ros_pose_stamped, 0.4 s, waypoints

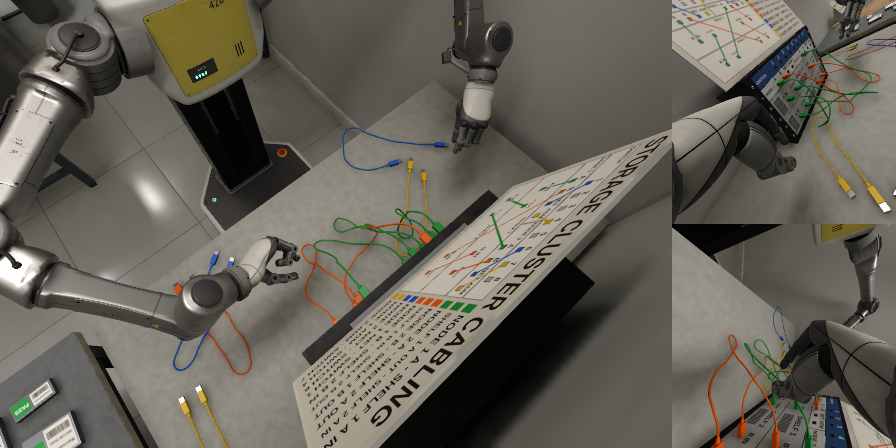R 609 -164 192, 43 49 -76, -71 70 4, 12, tips 15 31 134, 16 70 135, 7 47 80, -11 43 72. L 623 348 193, 14 -21 -97, -66 71 -25, 11, tips 15 -31 134, 16 -70 135, 7 -47 80, -11 -43 71. Base. Camera 830 -220 941, -29 24 -93, 65 76 -1
right_pose: {position: {x: 0.6089, y: -0.1637, z: 0.1917}, orientation: {x: -0.357, y: 0.867, z: 0.153, w: 0.312}}
right_gripper: {position: 0.0116}
right_thumb: {thumb_x: 0.0153, thumb_y: 0.0311, thumb_z: 0.1343}
right_index: {index_x: 0.0164, index_y: 0.0704, index_z: 0.1353}
right_middle: {middle_x: 0.0072, middle_y: 0.0474, middle_z: 0.0803}
right_ring: {ring_x: -0.0107, ring_y: 0.0435, ring_z: 0.0715}
left_pose: {position: {x: 0.6228, y: 0.3478, z: 0.1928}, orientation: {x: -0.361, y: 0.924, z: -0.123, w: 0.025}}
left_gripper: {position: 0.0114}
left_thumb: {thumb_x: 0.0153, thumb_y: -0.0310, thumb_z: 0.1342}
left_index: {index_x: 0.0164, index_y: -0.0702, index_z: 0.1354}
left_middle: {middle_x: 0.0067, middle_y: -0.0470, middle_z: 0.0799}
left_ring: {ring_x: -0.0107, ring_y: -0.0433, ring_z: 0.0714}
base: {forward: 0.0000, left: 0.0000, turn_left: 0.000}

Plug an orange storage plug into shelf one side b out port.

right_pose: {position: {x: 0.5507, y: -0.2149, z: 0.1473}, orientation: {x: -0.587, y: 0.745, z: 0.206, w: 0.242}}
right_gripper: {position: 0.0118}
right_thumb: {thumb_x: 0.0150, thumb_y: 0.0313, thumb_z: 0.1343}
right_index: {index_x: 0.0167, index_y: 0.0708, index_z: 0.1356}
right_middle: {middle_x: 0.0071, middle_y: 0.0478, middle_z: 0.0799}
right_ring: {ring_x: -0.0108, ring_y: 0.0432, ring_z: 0.0709}
left_pose: {position: {x: 0.6232, y: 0.3478, z: 0.1925}, orientation: {x: -0.361, y: 0.924, z: -0.124, w: 0.025}}
left_gripper: {position: 0.0117}
left_thumb: {thumb_x: 0.0150, thumb_y: -0.0312, thumb_z: 0.1342}
left_index: {index_x: 0.0165, index_y: -0.0698, index_z: 0.1361}
left_middle: {middle_x: 0.0068, middle_y: -0.0471, middle_z: 0.0793}
left_ring: {ring_x: -0.0108, ring_y: -0.0430, ring_z: 0.0708}
base: {forward: 0.0001, left: 0.0000, turn_left: 0.000}
